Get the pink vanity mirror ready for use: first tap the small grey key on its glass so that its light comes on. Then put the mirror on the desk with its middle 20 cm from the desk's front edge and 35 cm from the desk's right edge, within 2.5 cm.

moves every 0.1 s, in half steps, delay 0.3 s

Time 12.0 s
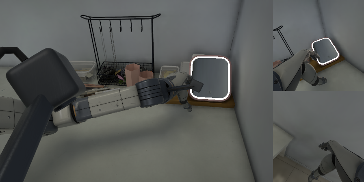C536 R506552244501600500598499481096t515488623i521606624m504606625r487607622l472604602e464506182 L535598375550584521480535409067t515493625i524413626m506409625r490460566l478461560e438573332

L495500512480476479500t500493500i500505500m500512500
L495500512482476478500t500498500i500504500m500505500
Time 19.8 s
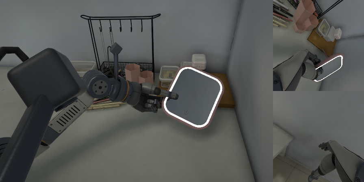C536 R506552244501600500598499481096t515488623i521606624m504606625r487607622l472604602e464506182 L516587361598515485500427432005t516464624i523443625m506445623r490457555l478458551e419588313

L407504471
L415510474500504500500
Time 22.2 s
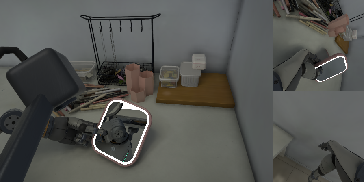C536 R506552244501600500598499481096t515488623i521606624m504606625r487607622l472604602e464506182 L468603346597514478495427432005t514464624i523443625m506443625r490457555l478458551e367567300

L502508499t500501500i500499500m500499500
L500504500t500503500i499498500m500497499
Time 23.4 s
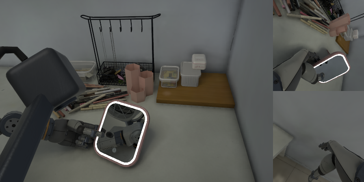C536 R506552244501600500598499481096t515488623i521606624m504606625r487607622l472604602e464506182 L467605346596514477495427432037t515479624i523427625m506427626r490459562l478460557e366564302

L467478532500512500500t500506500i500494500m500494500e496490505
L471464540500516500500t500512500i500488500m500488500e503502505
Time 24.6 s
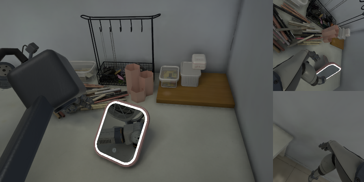C536 R506552244501600500598499481096t515488623i521606624m504606625r487607622l472604602e464506182 L453589364587515453478427436060t515491624i523416625m506416625r490460566l479461560e367561313

hold
hold
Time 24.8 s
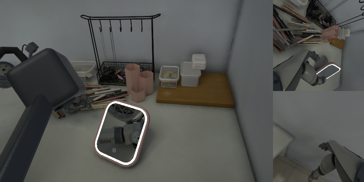C536 R506552244501600500598499481096t515488623i521606624m504606625r487607622l472604602e464506182 L453588364587515454478427436060t515491624i523416625m506416625r490460566l479461560e367561313

hold
hold
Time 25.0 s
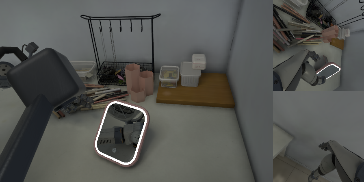C536 R506552244501600500598499481096t515488623i521606624m504606625r487607622l472604602e464506182 L453588364587515454478427436060t515491624i523416625m506416625r490460566l479461560e367561313

hold
hold
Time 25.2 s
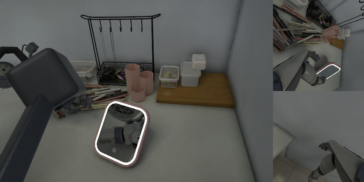C536 R506552244501600500598499481096t515488623i521606624m504606625r487607622l472604602e464506182 L453588364587515454478427436060t515491624i523416625m506416625r490460566l479461560e367561313

hold
hold
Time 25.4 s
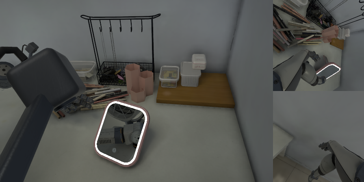C536 R506552244501600500598499481096t515488623i521606624m504606625r487607622l472604602e464506182 L453588364587515454478427436060t515491624i523416625m506416625r490460566l479461560e367561313

done
